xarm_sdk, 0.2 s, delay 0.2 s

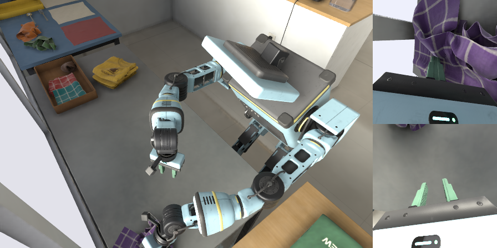R 608 -6 139, 1 -2 -100, 53 -85 2, 38. L 820 169 18, 58 1 -81, -81 0 -58, 0. Base. Camera 825 404 954, -38 -52 -76, -81 59 0
right.set_servo_cartesian([607.8, -5.7, 138.7, 178.8, 0.0, 32.3])
right.set_gripper_position(292)
left.set_servo_cartesian([820.0, 168.6, 17.8, -144.5, 0.2, -89.6])
left.set_gripper_position(0)
base.move(0.0, 0.0, 0.0)

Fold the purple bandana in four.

left.set_servo_cartesian([820.8, 167.9, 16.8, -144.5, 0.1, -89.7])
left.set_gripper_position(22)
base.move(0.0, -0.1, 0.0)
